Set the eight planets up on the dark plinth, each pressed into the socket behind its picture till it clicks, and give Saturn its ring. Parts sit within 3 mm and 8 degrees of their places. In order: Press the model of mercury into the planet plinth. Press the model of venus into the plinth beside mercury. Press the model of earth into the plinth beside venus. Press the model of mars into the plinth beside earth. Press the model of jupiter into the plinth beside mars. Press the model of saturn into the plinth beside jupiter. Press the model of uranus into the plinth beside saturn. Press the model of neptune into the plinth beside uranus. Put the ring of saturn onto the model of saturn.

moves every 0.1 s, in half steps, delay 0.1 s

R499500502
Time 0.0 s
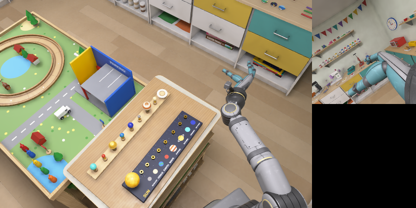C558 R571692409477515596597493525081t513490603i518589604m503590605e575679282

B502496500
B509486500
B517473500
B524462500
B528454500
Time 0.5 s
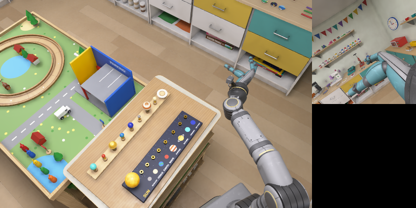C558 R573692414477514596597493525081t513490603i518589604m503590605e578679289

B530452500
B529454500
B525460500
B518470500
B510484500
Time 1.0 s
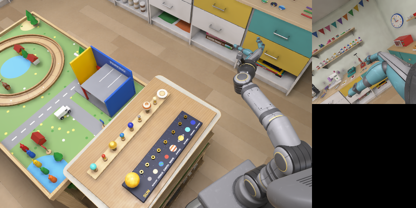C558 R587693443477515596597493525081t513490603i518589604m503590605e591679314

hold
hold
hold
hold
hold
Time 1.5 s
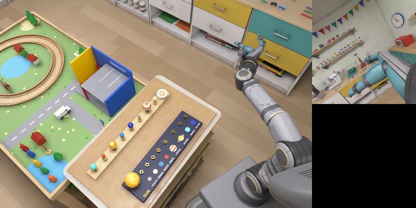C558 R588692444477514596597493525081t513490603i518589604m503590605e593679318

hold
R488502505500496494500t500502501i500498501m500497500
R472506510500490487500t500508501i500492501m500492500
R447514516500482477500t500511501i500489501m500488500
R428520518501476469500t500513500i500488500m500488500
R407526519501470463500t500511500i500489500m500488500
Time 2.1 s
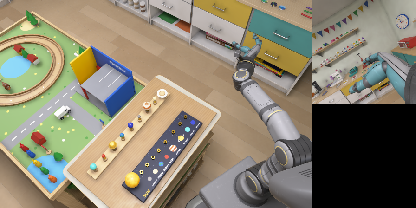C558 R585693445474516595595488528076t513495604i518583606m503584605e592679319

R395528517502466459500t500512500i500489500m500488500
R388532513502462457500t500514500i500489500m500488500
R385536508502462457500t500508500m500492500
R384540499502460459500t501510499i500494499m500497499
R383544495500460458500t500499500i500498500m500498500
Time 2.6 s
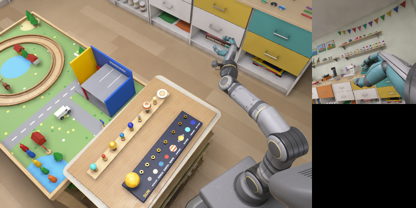C558 R559701449455527585574457553037t513515605i518564606m503564605e589679325

R383550486500460458500t500501500i500498500m500499500
R384554483502460459500t501514497i500489498m500494499
R385558474502458459500t500501500i500498500m500498500
R388562469502458459500t500508498i500495499m500497499
R392568464502458459500t499494501i500504501m500501501
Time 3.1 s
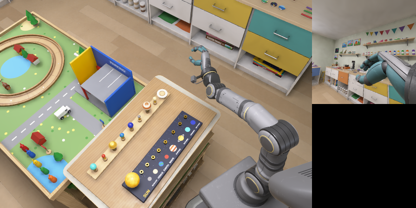C558 R530713445442544568535438570021t514524603i518556604m504560605e584680331

R393574460501458461500
R396580455501458461500
R400584450501458461500
R406588445501458461500
R411592442503458461500
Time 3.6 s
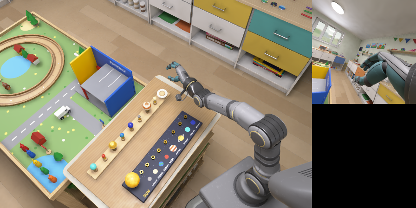C558 R505732434440564549488433573029t513519604i518560605m503561605e578682338

R415598442503458461500
R421600441502460463500
R428600441502462465500
R437596446503464468500
R448584451504468472500
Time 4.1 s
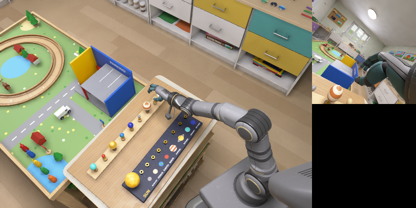C558 R486755420449580532446441561029t512519604i518560605m503561605e570688345

R459570461503474476500
R472550473503482484500
R482536482501488488500
R492518491
R497508495499496498500
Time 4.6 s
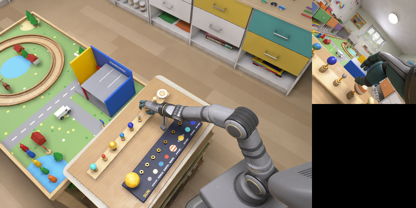C558 R477771411459587526426451547029t512519604i518560605m503561605e564693350

hold
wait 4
R501498502
hold
hold
R502498501
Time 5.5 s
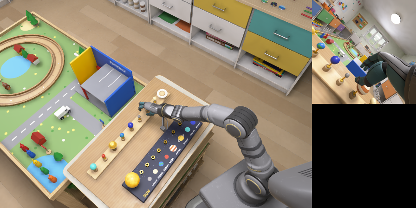C558 R476772410459588524425453546029t512519604i518560605m503561605e564694351

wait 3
R494512500
R485528500
R475542501500502500500
R474548503t500502500i500498500m500497500
R476548505t500504500m500498500
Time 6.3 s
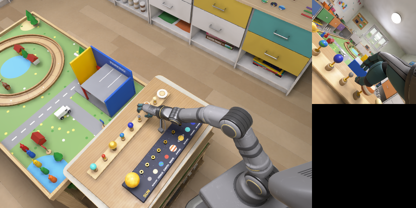C558 R473777410460588525425453546029t512519604i518560605m503561606e561696352

R481544509t500502500m500498500
R485532508t500504500i500495500m500494500
R492518506t500504500i500495500
R497508503t500504500i500495500m500494500
Rt500504500i500495500m500494500
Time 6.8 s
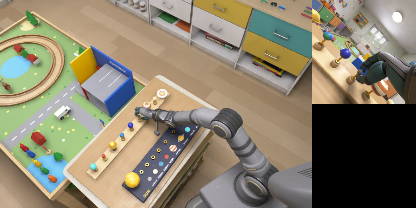C558 R469785412460588525425453546019t513523604i518555605m504554606e555703355

Rt500503500i500495500m500494500
Rt500504500i500494500m500494500
Rt500499500i500500499m500494500
Rm500494499
Rt501506499i500495499m500499499
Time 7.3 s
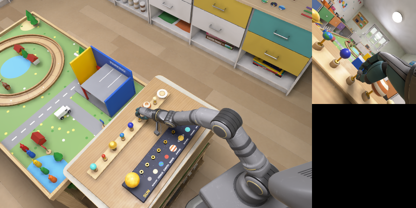C558 R469785412460588525425452546011t513525605i518551606m503546606e555703356

Rt501511497i499492498m500500498
Rm500499498
R502498501i499491498m500497499
R503486503t501508498m500497499
R504470501502498501500i500491497
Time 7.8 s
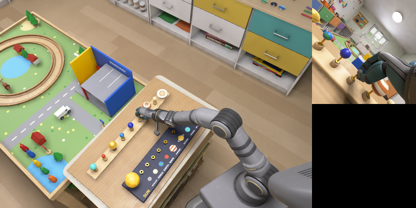C558 R469785412460588525425453546008t513527604i517550606m503545605e555703356

R505450491t501509498
R503438474m500499500
R505440441500496500500t501511497
R506454408500494500500i499492497
R507468385500492500500i499491497
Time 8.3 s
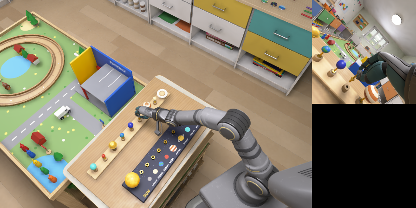C558 R470774405459588525424452544008t512526605i518549606m503544605e559696350

R507480377500492500500t502512497i499490497
R508488375498492499500t502512496i499490496m501498499
R510494374498492499500
R508498373498490499500
R508502373500490500500
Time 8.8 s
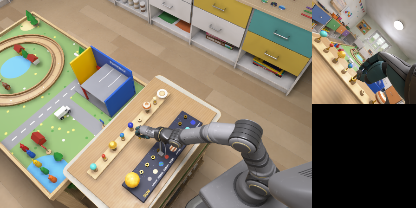C558 R472770375457588522422452540008t512527604i518549606m504544605e563687335

R508506375500492500500
R509512378500492500500t502509498i500492498m499500500
R507518392
R505524412500494500500
R504530445i499491497
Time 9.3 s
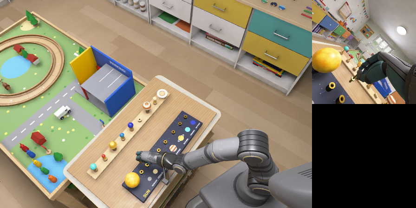C558 R473773347456587520420452535008t512527605i518549606m503544605e566684326

R502532473
R500524492t502510497i499490496
R500514500
R501506502
hold
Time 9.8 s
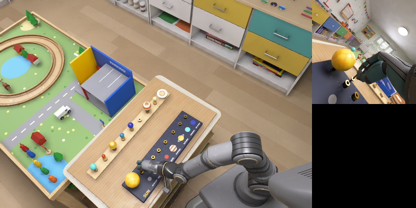C558 R473779342456588519419452534008t512526605i519549606m503544605e561686325

Rt502511497
hold
Rt503511497i498490496
R501500502498500499500m501499500
R501500504493500502500t503512497i499489496
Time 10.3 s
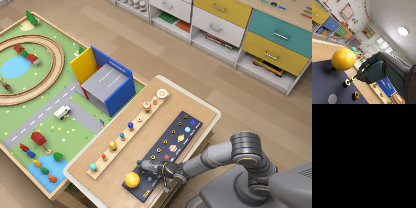C558 R473779342456588519419452534008t512526605i518549606m503544605e561686325

R500500506490500505500
R500502506490500505500t502512496
R501504504
R499508502
R500512500
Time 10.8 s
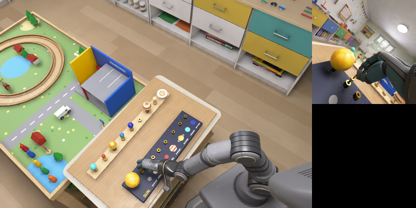C558 R473779342453587514420452536008t513527605i519549606m504544605e561686326

R500514500
R502514501t502509498i499491497
R501510502t501503499i499497499m500500499
R503506503t500499500i500501500m500501500
R508496502t500499500m500502500
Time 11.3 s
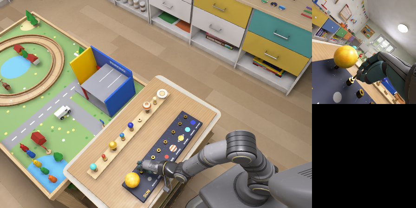C558 R473783342453587514420452536009t512526605i518550606m504545605e558688327

R515488500t500499500i500502500m500502501
R520486495t500498500i500502500m500503500
R523492494t500495500i500506500m500507500
R518502495t500496500m500509500
R511512497t500499500i499503499
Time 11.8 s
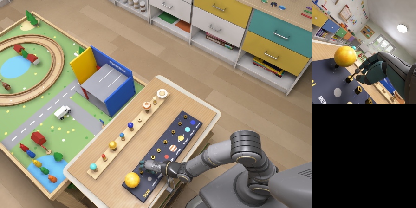C558 R477781341453587514420452536018t512522605i519555606m504550605e561686326

R504518499t500502500i499500499
R504520499
R504522499
R504522501i500496500
R501522502i500494500
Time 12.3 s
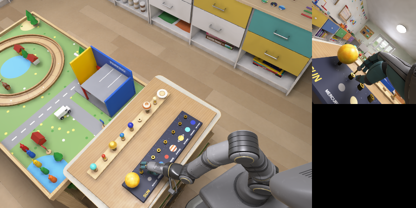C558 R478783341452586514421450536023t512523605i518560606m504556606e559687327

R499520502
Ri500491499
Ri499490499
Ri499489498
R497516503i499488498
R494496505i500487497
R493474510t500497500i500489497m500503500
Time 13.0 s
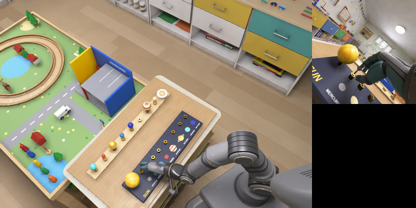C558 R478783341451586515422449536022t512523605i517560606m504556606e559687327

R495456526t500492500i500497498m500507500
R501444546501502498500i500506500
R511450576501506498500i500511502
R516462601501508498500i500508501
R522474617501510498500i500505501
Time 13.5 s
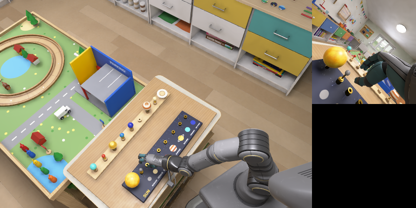C558 R478775348454587515421452537032t512516605i518558605m504562606e567683326

R525482620502510499500
R527486621502512499500i500501500
R529490621502512499500
R529494621502512499500
R527496621502512499500
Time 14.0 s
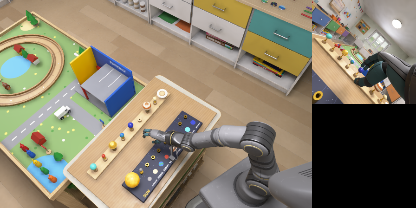C558 R483770376456588520424452543035t512515605i518563605m504563606e570683332

R527496621502514499500
R527498621501514498500
R527502621501512498500
R525502620502512499500
R525506620502510499500
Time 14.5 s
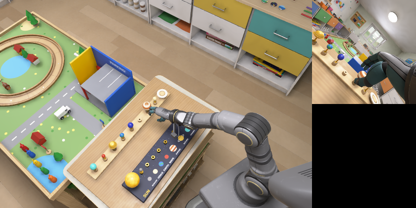C558 R490770404460588525428453550035t512515605i518563605m504563606e569686342

R522508617502510501500e487534552
R517514605502508501500
R510518586502506501500
R503522559
R498522535500502500500
